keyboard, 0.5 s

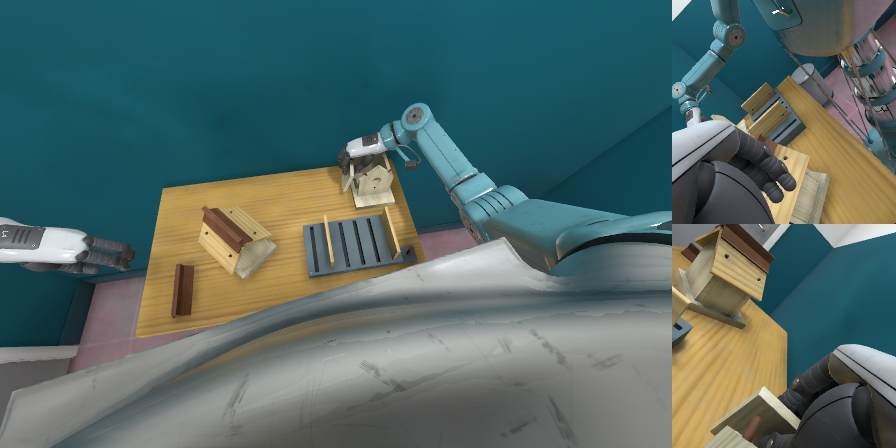R 40 554 444, -28 96 1, -96 -28 0, 5, tips 16 37 124, 22 57 125, 5 57 125. L -409 413 117, 0 100 0, -98 0 -19, 38, tips 15 -20 124, 21 -73 125, 4 -73 125. Base. Camera 652, 0 90 44, 100 0 0

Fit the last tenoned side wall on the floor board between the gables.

R> d7 f1 w4 x5
